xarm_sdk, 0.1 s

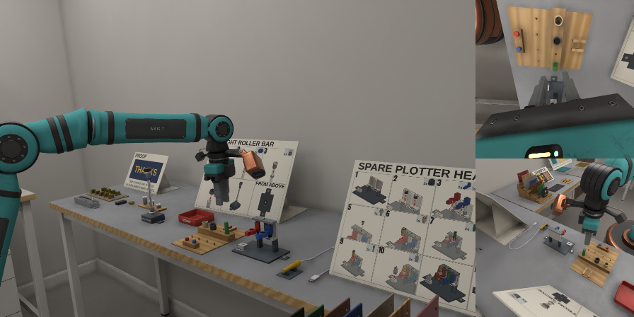R 809 13 134, 0 0 -100, 83 56 0, 29. Camera 286 -1141 491, 45 88 -18, 88 -46 -8
arm.set_servo_cartesian([809.5, 13.0, 133.6, -179.8, 0.1, 123.9])
arm.set_gripper_position(227)

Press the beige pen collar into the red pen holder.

arm.set_servo_cartesian([799.6, 46.7, 133.3, -179.8, 0.1, 150.4])
